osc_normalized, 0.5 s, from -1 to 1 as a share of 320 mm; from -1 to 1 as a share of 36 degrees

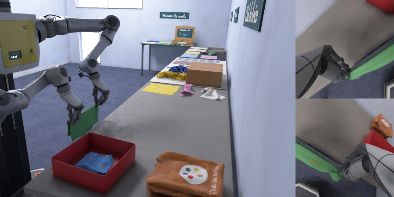R 420 -25 92, -26 0 -97, 97 -1 -26, 0, tips 17 44 135, 27 55 136, 6 57 136, -11 51 131. L 423 216 92, -26 0 -97, -97 0 26, 0, tips 17 -42 135, 27 -53 135, 7 -52 136, -11 -51 131. Base. Camera 1108 -932 586, -30 90 -33, 95 32 3

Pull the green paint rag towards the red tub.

[0.027, 0.002, -0.016, 0.000, 0.000, 0.000, 1.00, 0.000, 0.000, 0.000, 0.000, 0.000, 0.000, 0.000, 0.000, 0.000, 0.000, 0.000, 0.000, 0.026, -0.003, -0.016, 0.000, 0.000, 0.000, 1.00, 0.000, 0.000, 0.000, 0.000, 0.000, 0.000, 0.000, 0.000, 0.000, 0.000, 0.000, 0.000, 0.000, 0.000, 0.000]
